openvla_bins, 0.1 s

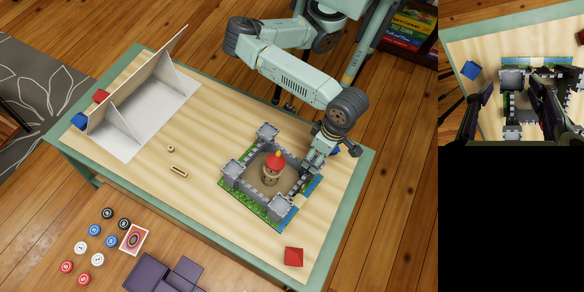R 283 32 927, 0 48 88, -66 66 -36, 67. Base. Camera 985, 0 -48 -88

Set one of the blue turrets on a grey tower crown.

134 119 125 129 133 138 143 128 128 128
